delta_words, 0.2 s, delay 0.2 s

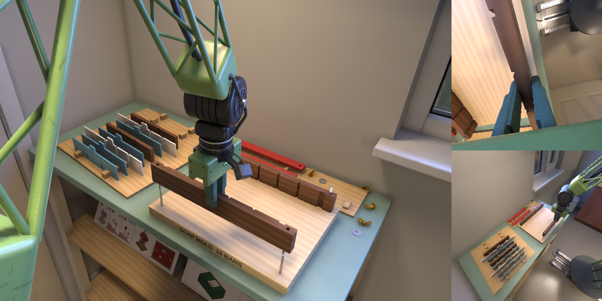R -9 500 559, 1 100 -1, -59 0 -81, 17. Base. Camera 632, 1 55 84, 100 -3 0

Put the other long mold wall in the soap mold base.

R down 20 tipaway 0 close 17 B500500500
